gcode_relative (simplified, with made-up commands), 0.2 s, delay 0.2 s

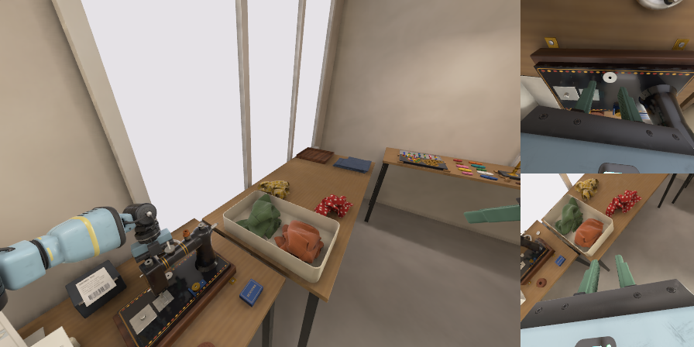R 376 -409 1249, 66 17 -73, 24 -97 -1, 30. L 496 341 906, -21 -22 -95, 67 -74 3, 41. Base. Camera 116 1 1464, 89 2 -45, 2 -100 0

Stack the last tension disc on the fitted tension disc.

G4 P0
